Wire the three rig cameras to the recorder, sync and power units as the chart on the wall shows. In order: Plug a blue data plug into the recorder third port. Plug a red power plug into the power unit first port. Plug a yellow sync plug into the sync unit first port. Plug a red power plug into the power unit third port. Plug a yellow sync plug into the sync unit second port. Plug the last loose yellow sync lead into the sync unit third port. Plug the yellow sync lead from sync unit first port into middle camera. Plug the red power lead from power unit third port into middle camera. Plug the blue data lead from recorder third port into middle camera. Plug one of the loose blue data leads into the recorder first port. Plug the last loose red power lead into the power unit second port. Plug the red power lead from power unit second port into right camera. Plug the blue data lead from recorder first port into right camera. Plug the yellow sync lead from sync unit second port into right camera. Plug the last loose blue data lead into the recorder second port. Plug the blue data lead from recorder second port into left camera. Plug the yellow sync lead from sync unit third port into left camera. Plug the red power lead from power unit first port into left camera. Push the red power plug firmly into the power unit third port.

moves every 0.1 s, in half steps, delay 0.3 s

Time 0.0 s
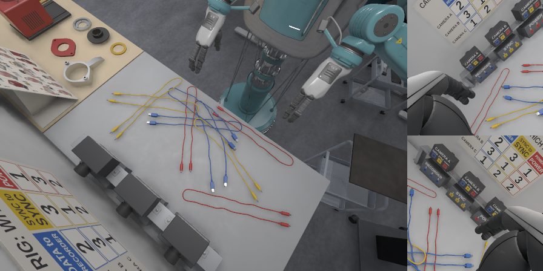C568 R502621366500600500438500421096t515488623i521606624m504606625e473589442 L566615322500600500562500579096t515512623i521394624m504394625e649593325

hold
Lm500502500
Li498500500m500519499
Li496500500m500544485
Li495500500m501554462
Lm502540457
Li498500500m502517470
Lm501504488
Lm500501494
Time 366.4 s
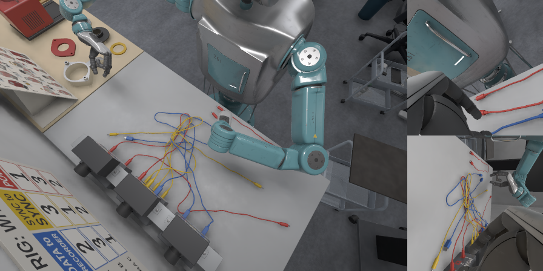C568 R399656377478572434595500469012t516528624i515566625m507543574e421615474 L520675329492599512474509404011t515472624i515435625m506457574e580642288

L502518534528536549500
L502520534527532550500
L501522531525530550500e525530521
L500524529524526547500e518534526
L499526526520520538500e513536528
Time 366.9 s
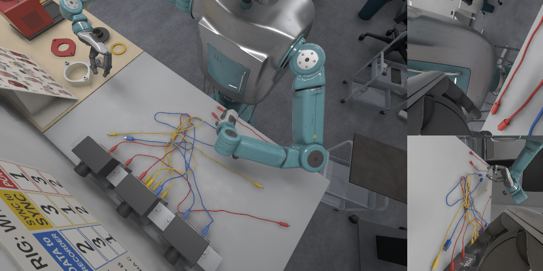C568 R399656377478572434595500469012t516528624i515566625m507543574e421615474 L519679340462582544438513423011t515472624i515435625m506457574e587651293

L497528525514514531500
L494536526507508519500
L492540525
L496528518
L499510506
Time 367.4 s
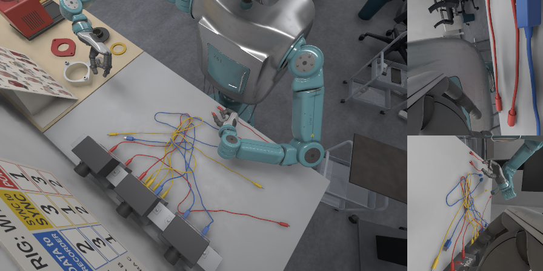C568 R399656377478572434595500469012t516528624i515566625m507543574e421615474 L518685348448555565422500437011t515472624i515435625m506457574e592660300

hold
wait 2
L495516506501502498500
L491532514
L493536510
L498530504
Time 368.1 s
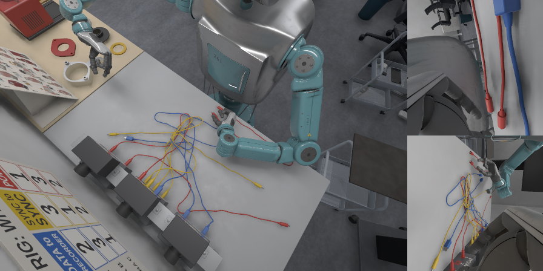C568 R399656377478572434595500469012t516528624i515566625m507543574e421615474 L518689351448555565422500438011t515472624i515435625m506457574e591663302

L500522500
L500514500
hold
L500502500500500500500
hold
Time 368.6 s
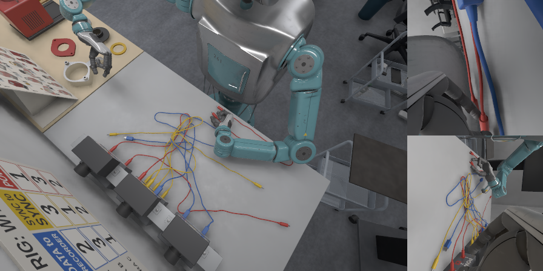C568 R399656377478572434595500469012t516528624i515566625m507543574e421615474 L516697353449555566421501439011t515472624i515435625m506457574e589667305

L500502500
Lt501498500i500503500
Lt501496500i501505500
Li501506500
Lt501496500i501507500
Lt501496500i501507499
Lt500496500i501508499
Lt500496500i501508499
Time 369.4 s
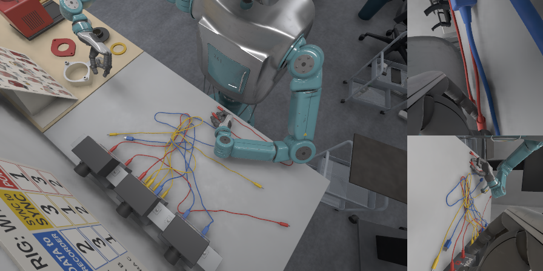C568 R399656377478572434595500469012t516528624i515566625m507543574e421615474 L517698353449554566421500439008t514470624i515436626m506457574e590667305

Lt501500500i501504499
Lt501491497i502512496m500500498
Lt502482493i504520491m500500497
Lt503476490i505526488m500500497
Lt503478491m500500497
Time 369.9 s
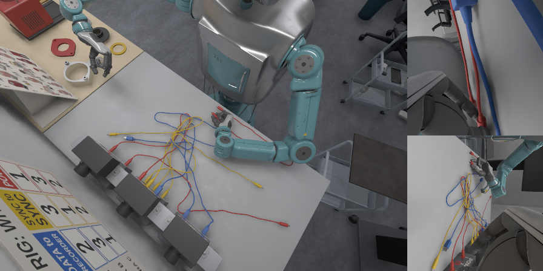C568 R399656377478572434595500469012t516528624i515566625m507543574e421615474 L517697353449554567421501439002t515466625i515441627m506457574e590667305

Lm500500497
Lt503478491m500500497
Lm500500497
hold
Lm500500497
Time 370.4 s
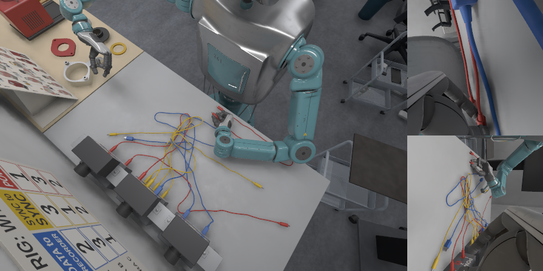C568 R399656377478572434595500469012t516528624i515566625m507543574e421615474 L517697353449554567421501439000t515464624i516442626m506456570e589667305

hold
Lm500500497
L498500499
L498494499
L499484497m500499498
L501474498t502485494i503519492
L500466500t501491498i502512496
L500464500t501491497
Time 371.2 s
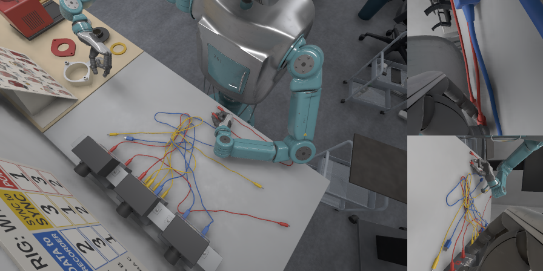C568 R399656377478572434595500469012t516528624i515566625m507543574e421615474 L516697353449555566421501439000t515464624i516442626m506456564e589667305

L500476500
hold
hold
hold
L485494513502498501500t502485495i502515494
